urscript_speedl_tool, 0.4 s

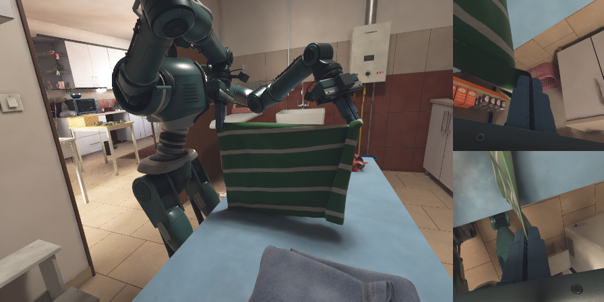R -28 96 689, -9 95 -30, -37 -31 -87, 2. L 309 95 555, 26 83 -50, 95 -13 27, 2. Base. Camera 1172, -2 25 97, 100 8 0

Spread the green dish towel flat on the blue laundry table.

speedl(in_tool([-0.001, -0.119, 0.059, 0.03, -0.01, 0.02]), a=5) # right
rq_move(255) # right
speedl(in_tool([0.113, 0.046, 0.044, 0.00, 0.00, 0.00]), a=5) # left
rq_move(255) # left
set_base([0.000, 0.000, 0.000])
